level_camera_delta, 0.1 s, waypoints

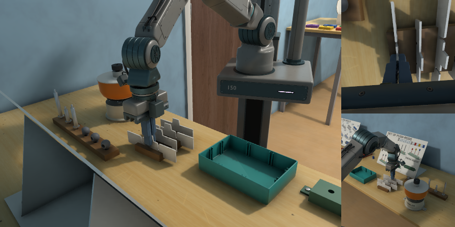R -73 366 625, 0 100 0, 65 0 76, 2. Camera 410, -2 43 90, 100 5 0

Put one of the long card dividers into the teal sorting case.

R500475500500500501498
